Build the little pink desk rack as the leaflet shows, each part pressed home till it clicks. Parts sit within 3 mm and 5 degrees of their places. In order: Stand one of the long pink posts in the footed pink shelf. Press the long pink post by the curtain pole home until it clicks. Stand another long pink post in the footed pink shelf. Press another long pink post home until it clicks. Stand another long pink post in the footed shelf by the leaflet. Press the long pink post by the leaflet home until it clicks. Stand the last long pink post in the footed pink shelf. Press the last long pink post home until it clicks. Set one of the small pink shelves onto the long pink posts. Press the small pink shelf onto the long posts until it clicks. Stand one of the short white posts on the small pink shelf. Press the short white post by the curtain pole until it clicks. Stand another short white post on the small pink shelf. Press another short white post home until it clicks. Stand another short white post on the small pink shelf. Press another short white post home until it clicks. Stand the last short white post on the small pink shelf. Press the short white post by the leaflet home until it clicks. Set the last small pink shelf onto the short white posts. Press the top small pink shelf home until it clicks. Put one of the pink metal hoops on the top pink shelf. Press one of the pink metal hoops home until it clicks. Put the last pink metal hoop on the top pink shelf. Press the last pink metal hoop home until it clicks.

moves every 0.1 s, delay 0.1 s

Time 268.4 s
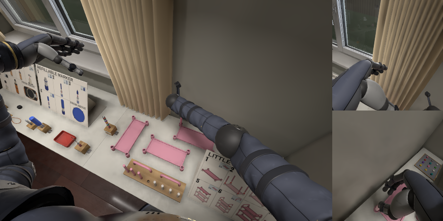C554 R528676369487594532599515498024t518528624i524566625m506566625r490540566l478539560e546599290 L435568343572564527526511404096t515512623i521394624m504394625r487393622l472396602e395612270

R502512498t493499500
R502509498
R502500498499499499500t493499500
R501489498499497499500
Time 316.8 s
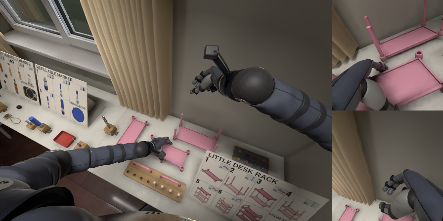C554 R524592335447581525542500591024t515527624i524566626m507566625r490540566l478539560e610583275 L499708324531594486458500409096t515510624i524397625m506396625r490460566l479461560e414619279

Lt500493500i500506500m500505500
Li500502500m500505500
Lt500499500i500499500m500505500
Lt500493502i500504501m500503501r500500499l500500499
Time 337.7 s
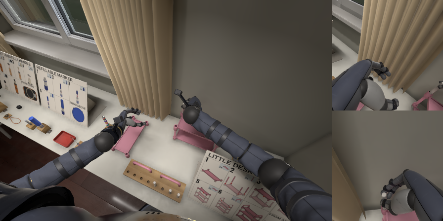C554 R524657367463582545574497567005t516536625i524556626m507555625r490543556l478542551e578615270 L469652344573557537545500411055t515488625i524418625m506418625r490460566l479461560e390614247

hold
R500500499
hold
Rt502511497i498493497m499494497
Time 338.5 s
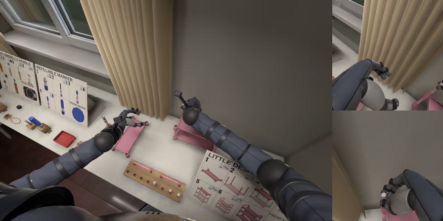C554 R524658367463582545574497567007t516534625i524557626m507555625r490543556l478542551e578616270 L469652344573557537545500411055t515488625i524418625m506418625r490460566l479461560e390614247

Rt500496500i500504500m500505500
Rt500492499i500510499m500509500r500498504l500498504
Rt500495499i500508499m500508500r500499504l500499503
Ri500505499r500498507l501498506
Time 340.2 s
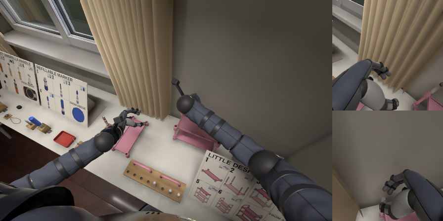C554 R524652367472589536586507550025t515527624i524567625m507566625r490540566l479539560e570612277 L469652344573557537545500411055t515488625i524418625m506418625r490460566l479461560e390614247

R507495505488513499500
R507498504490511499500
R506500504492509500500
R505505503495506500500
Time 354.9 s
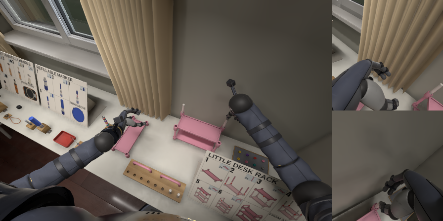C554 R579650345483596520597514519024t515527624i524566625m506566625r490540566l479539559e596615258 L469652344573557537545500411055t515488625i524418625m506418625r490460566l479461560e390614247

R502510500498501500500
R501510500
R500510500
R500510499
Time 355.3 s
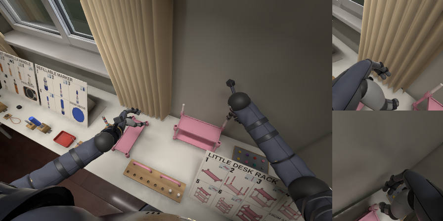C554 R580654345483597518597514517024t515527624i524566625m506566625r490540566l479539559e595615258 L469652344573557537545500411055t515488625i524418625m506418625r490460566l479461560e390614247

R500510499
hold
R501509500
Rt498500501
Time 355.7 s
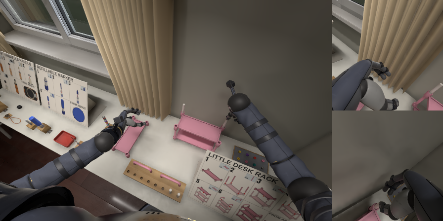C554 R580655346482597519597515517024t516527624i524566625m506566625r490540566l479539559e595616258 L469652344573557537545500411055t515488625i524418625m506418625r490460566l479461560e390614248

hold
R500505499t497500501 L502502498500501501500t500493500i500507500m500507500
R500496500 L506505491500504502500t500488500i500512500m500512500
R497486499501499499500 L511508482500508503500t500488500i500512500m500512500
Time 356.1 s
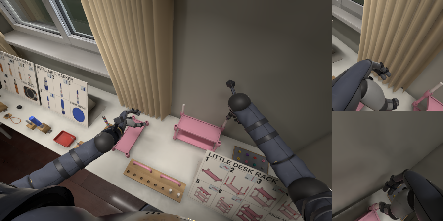C554 R580654345482597518597515517024t514527625i524566625m506566625r490540566l479539559e595615258 L470653342573558536543501410043t515483625i524424626m506424626r490460566l479461560e390614247

R487478494505497500500 L516511473500511504500t500490500i500506500m500506500
R475476488509494500500t501500499e506502489 L519514464500514506500t500496500i500505500m500505500
R466477483513491500500e506505484 L521516458500516507500t500499500i500501500m500501500
R461479481515489500500e504507480 L522518456500517507500t500496499i500504499m500504499r500500499
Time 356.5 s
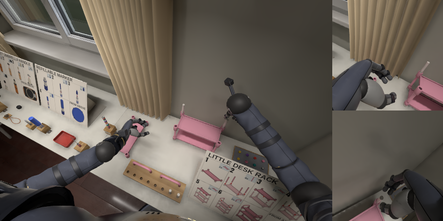C554 R571644341481594529596512527024t514527624i524566625m506566625r490540566l479539559e597616254 L478659327574564521524504403027t515474625i524432626m506432626r490460566l479461560e387612244

R459480481516489501500e501508481 L523519456499517507500t500498500i500502500m500501500
R460481482515489501500e500507484 L524518457499517507500t500496499i500502499m500502499
R464483484514490500500e499507487 L524518457500517507500t500501500i500500501m500500501
R469485486512492500500e498505490 L523518457500518507500t500501500m500500501
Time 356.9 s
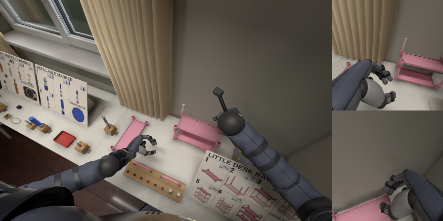C554 R553635334474585545590504544024t515527624i524566625m506566625r490540566l479539559e597620247 L488667307569572503499505400022t515471624i524434625m506434625r490460566l479461559e386611245

R477489489509494501500 L523518457500518507500i500499500m500499500
R485493494505496501500 L523519457500517507500
R494497498502498501500 L525519456499517507500
R499499500501499500500 L524517458499517507500
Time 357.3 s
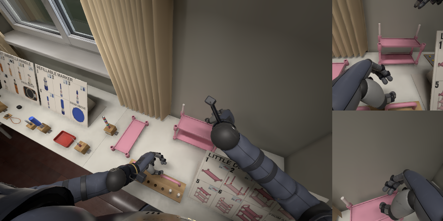C554 R546632331471581551587500549024t515527624i524566625m506566625r490540566l479539559e596621245 L498676288560579486473503404024t515473624i524434625m506433625r490460566l479461559e389614248

R501501500 L521515462500515506500r500500501
L518513468500513505500
L513510476500509504500m500501500e509506511
L508506485499506502500e506503509
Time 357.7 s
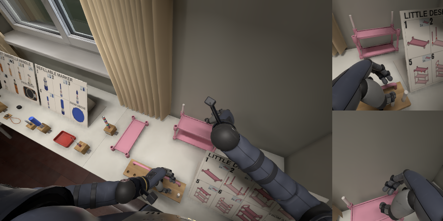C554 R546632331471581551587500550024t515527624i524566625m506566625r490540566l479539559e596621244 L504681274551583476456501410024t515473624i524433625m506433625r490460566l479461559e393616251

L503503494e502501504
L501500499500501500500
hold
L500500500
L501503499
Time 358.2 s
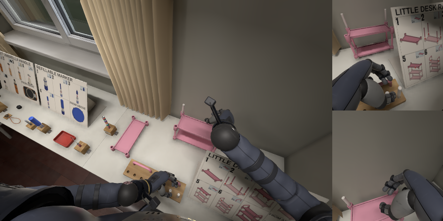C554 R546632331471581551587500550024t515527624i524566625m506566625r490540566l479539559e596621244 L506682272549583474453500412024t515473624i524433625m506434625r490460566l479461559e395617253

L506510497
L510516495
L512518493
L511517493
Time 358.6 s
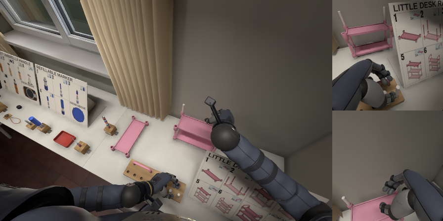C554 R546632331471581551587500550024t515527624i524566625m506566625r490540566l479539559e597621244 L508686270549583474453500412024t515473624i524433625m506434625r490460566l479461559e398620251

L510516495
L507512496
L504506498
hold
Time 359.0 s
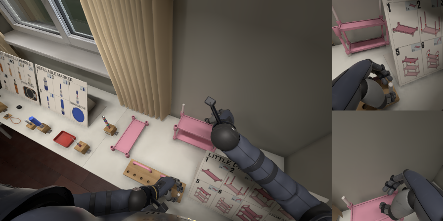C554 R546632331471581551587500550024t515527624i524566625m506566625r490540566l479539559e596621244 L512693268549583474453500412024t515473624i524433625m506434625r490460566l479461559e403624248

hold
L499500500t500495500i500504500m500504500
hold
Lt500495500i500504500m500505500
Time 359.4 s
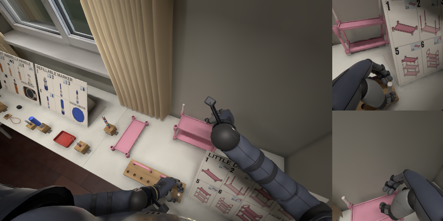C554 R546632331471581551587500550024t515527624i524566625m506566625r490540566l479539559e596621244 L513693268549583474453500412022t515472624i524434625m506435625r490460566l479461559e403624247

Lt500496500i500504500m500505500
Lt500496500i500504500m500505500
Lt500496500i500504500m500505500
Lt500496500i500504500m500505500
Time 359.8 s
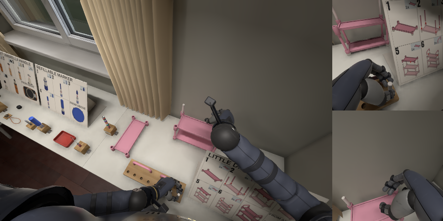C554 R546632331471581551587500550024t515527624i524566625m506566625r490540566l479539559e596621244 L512693268549583474453500412009t515465624i524440625m506442625r490460566l479461559e403624247

Li500504500m500505500
Lt500498500i500501500m500501500
Lt500493497i499502499m500502498r500500499l500500499
Lt501487495i499503498m500504497r500500497l501500497
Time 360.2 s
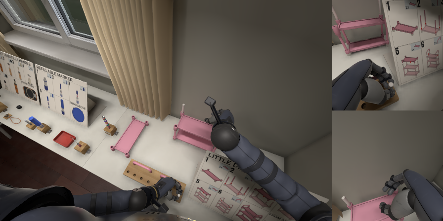C554 R546632331471581551587500550024t515527624i524566625m506566625r490540566l479539559e596621244 L512693268549583474453500412007t515465625i524442626m506444626r490460566l479461559e403624247

Lt501486495i499505498m499506497
Lt501488496m499507497r500500497l501499497
Li499506498r500500497l501500497
Ll500500498
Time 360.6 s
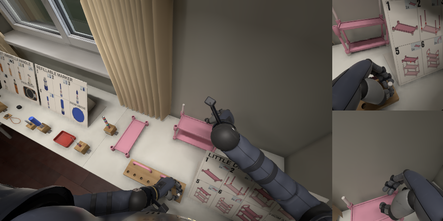C554 R546632331471581551587500550024t515527624i524566625m506566625r490540566l479539559e596621244 L512693268549583474453500412005t515463624i524442625m506443626r491460563l479460556e403624247

Lr500500497l500500498
hold
L500496500t502489496r499500497l500499498
L500488500
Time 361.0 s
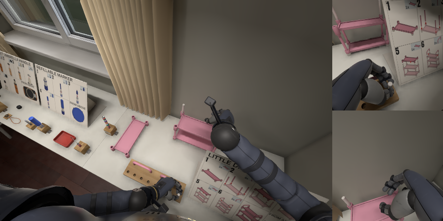C554 R546632331471581551587500550024t515527624i524566625m506566625r490540566l479539559e596621244 L512693268549583474453500412005t515463624i524442625m506443626r491460560l479460554e403624247

L500479500
L500473502m500508496r500499498l500499499e492494511
L500469508500498501500t502491498i499505499m500506497e492493513
L500468519500495501500t501492498i499504499r500499499l500499499e495495513
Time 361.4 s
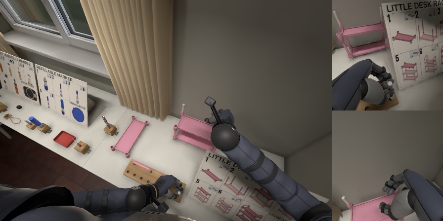C554 R546632331471581551587500550024t515527624i524566625m506566625r490540566l479539559e596621245 L512684269549583474453500412004t515463624i524442625m506444625r490460557l478459552e401622250

L500467529500492500500t501493498m500505497r500498499l500499499e497496512
L500465534501490500500e499497514
L499463536501490501500
L499463537501490501500
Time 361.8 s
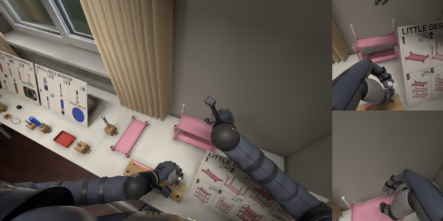C554 R546632331471581551587500550024t515527624i524566625m506566625r490540566l479539559e596621244 L512667284551584482466500406005t516463624i524442625m507445625r490458556l478458551e399620257

L499465539501489501500
L500469541501489501500
L500473544500489501500e512500522
L500478546500489501500e513499524
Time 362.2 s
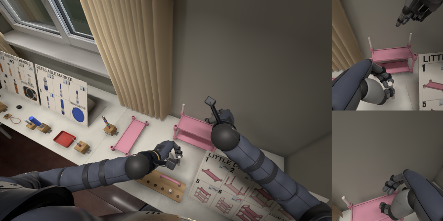C554 R546632331471581551587500550024t515527624i524566625m506566625r490540566l479539559e596621245 L512653302552585491482501402005t516463624i524442625m507445624r490458556l478458551e403620265

L500484549501489501500m499503499e514499522
L500490551501489501500e516500521
L499494552501489501500
L499497551501490501500
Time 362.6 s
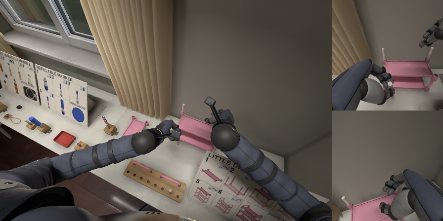C554 R546632331471581551587500550024t515527624i524566625m506566625r490540566l479539559e596621244 L512649321552586499496501400005t516463624i524442625m506445625r490458556l478458551e408620272

L499499549501490501500
L499501544501491501500t501490497i499506498m500504499e516498517
L500504534501493501500t501489496m500504498
L500509519t501488496
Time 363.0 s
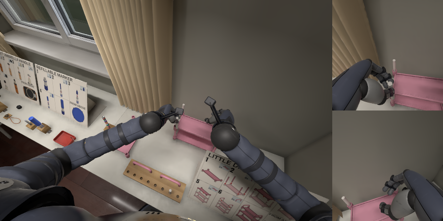C554 R546632331471581551587500550024t515527624i524566625m506566625r490540566l479539559e596621244 L511649341550586507510502401004t516463624i524442625m506445625r490458556l478458551e415619280

L499512507500498500500t501490497
Lt500492498i499505498
L500502499t500493498m500503499
hold
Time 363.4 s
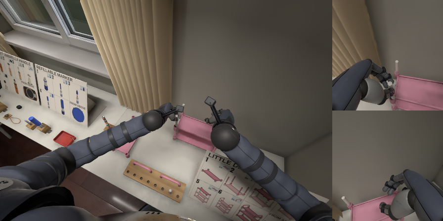C554 R546632331471581551587500550024t515527624i524566625m506566625r490540566l479539559e596621244 L511652345550586508513502401004t515463624i524442625m506445625r490458556l478458551e418620281

hold
L501501500502500502500
L501503500503500504500
L501505500502500504500
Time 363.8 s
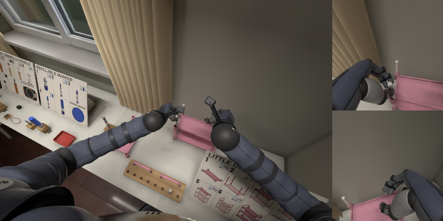C554 R546632331471581551587500550024t515527624i524566625m506566625r490540566l479539559e596621244 L512653345548587510512504401005t515463624i524442625m506445625r490458556l478458551e418620280

L500506501502500503500
L500507501
L500508500
L500508500
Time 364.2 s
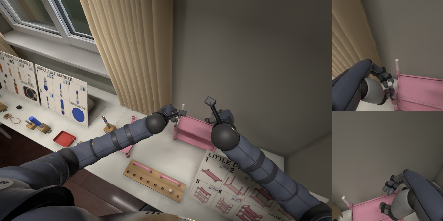C554 R546632331471581551587500550024t515527624i524566625m506566625r490540566l479539559e596621244 L512656345545589512512507401005t515463624i524442625m506445625r490458556l478458551e420621280

L500509500
L500506499
hold
hold
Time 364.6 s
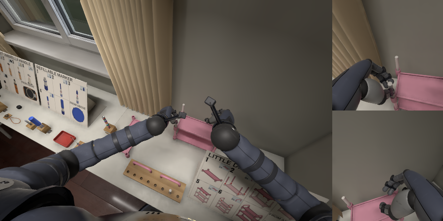C554 R546632331471581551587500550024t515527624i524566625m506566625r490540566l479539559e596621244 L512658345545589512512507401005t515463624i524442625m506444625r490458556l478458551e420622279

hold
Lt501496499i499502499m500502499
Lt501500500i500501500m500501500
Lt500502500i500499500m500498500
Lt500503500i500497500m500497500
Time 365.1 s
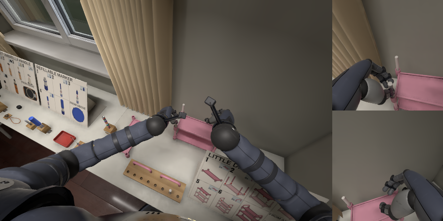C554 R546632331471581551587500550024t515527624i524566625m506566625r490540566l479539559e596621244 L512658345545589512512507401006t516464625i524441625m506444625r490458556l478458551e420622279

Lt500504500i500496500m500495500
Lt500507500i500492500m500491500r500501502l500501501
Li500495500m500492500r500503503l501503503
Lr500502506l500501504
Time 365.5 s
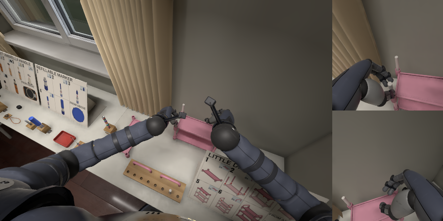C554 R546632331471581551587500550024t515527624i524566625m506566625r490540566l479539559e596621244 L512658345545589512512507401015t516468625i524437625m506439625r490458556l478458551e420622279

Lr500501504l500501503
Lr500500503l500499504
Lr500500502l501501504
Lr500500502l501501504
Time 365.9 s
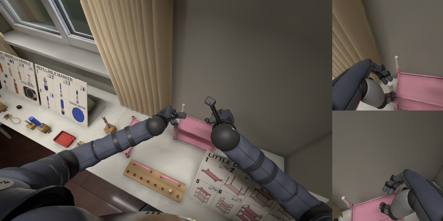C554 R546632331471581551587500550024t515527624i524566625m506566625r490540566l479539559e596621244 L512658345545589512512507401023t515472624i524434625m506434625r490460562l478460556e420622279

Lr500500502
Lr500500502
L500497501499500501500r500500502
L501493501497500503500
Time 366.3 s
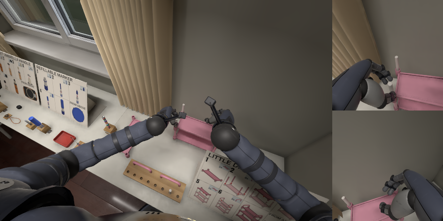C554 R546632331471581551587500550024t515527624i524566625m506566625r490540566l479539559e596621244 L512658345545589512512507401023t515472624i524434625m506434625r490460565l479461559e420622279

L501488501494500505500
L502483502492500508500e509489521
L501483505491501510500
R500500500 L501487509490501511500
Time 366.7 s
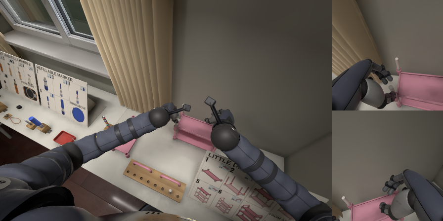C554 R546632331471581551587500550024t515527624i524566625m506566625r490540566l479539559e596621244 L512652346535594502512497401023t515472624i524434625m506434625r490460566l479461559e424618287

L502493512490501510500
L502498512492500508500
L501503509494500506500
L500507505
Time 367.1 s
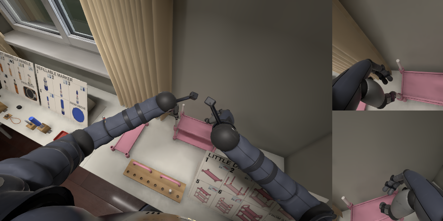C554 R546632331471581551587500550024t515527624i524566625m506566625r490540566l479539559e596621244 L512651350524597491512487402023t515472624i524434625m506434625r490460566l479461559e430614294

L499509502499500501500
L499510500
L500509499
L500512499t499500500
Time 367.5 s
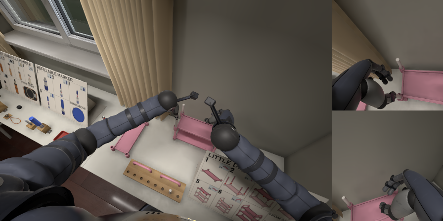C554 R546632331471581551587500550024t515527624i524566625m506566625r490540566l479539559e597621245 L512654351523597489512486402024t516473624i524434625m506434625r490460566l479461559e432614295

L499513499
hold
hold
R501493502500497500500 L499503500
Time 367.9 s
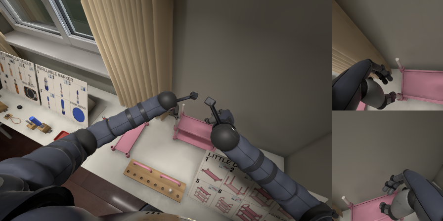C554 R546632331471581552587500550024t515527624i524566625m506566625r490540566l479539559e597621245 L512654351523597488512485402024t516473624i524434625m506434625r490460566l479461559e432614295

R501484502500493500500 L499494497
R501474502500489500500 L498488488502502499500
R502465501500486500500 L495486474502505497500e480501493
R501459500500484500500 L491491460501507496500
